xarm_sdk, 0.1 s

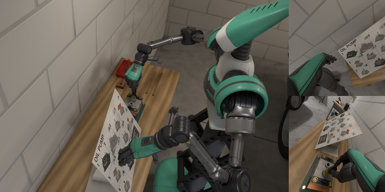R 445 -109 156, 2 4 -100, 35 93 4, 3, tips 17 34 125, 18 57 126, 7 45 63, -10 43 56, -22 42 50. L 373 465 342, 0 0 -100, -100 0 0, 96, tips 15 12 123, 21 -106 124, 4 -106 125, -13 -107 122, -28 -104 102. Base. Camera 390 1023 1132, 0 -74 -67, -99 -9 11
right.set_servo_cartesian([445.2, -108.6, 156.1, 177.6, 0.1, 159.4])
right.set_gripper_position(22)
right.move_thumb(17.4, 33.5, 124.6)
right.move_index(17.6, 56.8, 125.5)
right.move_middle(6.6, 45.3, 62.8)
right.move_ring(-10.0, 42.9, 55.6)
right.move_little(-22.0, 42.1, 50.5)
left.set_servo_cartesian([372.8, 465.3, 342.1, -179.9, 0.0, -90.0])
left.set_gripper_position(850)
left.move_thumb(15.0, 12.0, 123.1)
left.move_index(21.1, -105.6, 124.2)
left.move_middle(4.0, -106.2, 125.3)
left.move_ring(-12.6, -106.9, 121.5)
left.move_little(-28.1, -104.4, 102.2)
base.move(0.0, 0.0, 0.0)

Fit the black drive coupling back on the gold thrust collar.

right.set_servo_cartesian([445.3, -108.5, 148.8, 177.6, 0.2, 159.4])
right.set_gripper_position(0)
right.move_thumb(19.9, 50.7, 119.1)
right.move_index(19.2, 40.9, 119.1)
right.move_middle(6.6, 45.3, 62.7)
right.move_ring(-10.2, 42.7, 55.7)
right.move_little(-21.5, 41.6, 50.8)
left.set_servo_cartesian([373.0, 465.5, 341.9, -179.9, 0.0, -90.0])
base.move(-0.2, -0.1, 0.0)
